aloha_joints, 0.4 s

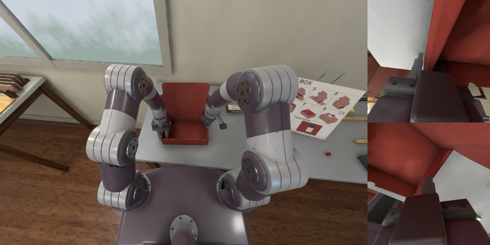R joints -10 8 34 107 -2 28 -30, 395 -133 93, 7 0 -100, 66 -75 5, 0. L joints -10 31 20 106 9 41 1, 346 117 35, -32 -5 -95, -2 -100 6, 30. Torso joints 701. Base. Head 0 57. Camera 9 1 714, 55 0 -84, 0 -100 0
[-0.173, 0.544, 0.349, 1.853, 0.152, 0.715, 0.010, 0.32, -0.174, 0.135, 0.586, 1.868, -0.034, 0.481, -0.519, 0.00, 0.701, 0.000, 0.000, 0.000, 0.001, 0.995]

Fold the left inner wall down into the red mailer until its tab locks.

[-0.178, 0.604, 0.329, 1.796, 0.110, 0.800, 0.062, 0.00, -0.172, 0.151, 0.600, 1.865, -0.033, 0.452, -0.514, 0.00, 0.700, 0.000, 0.000, 0.000, 0.001, 0.994]
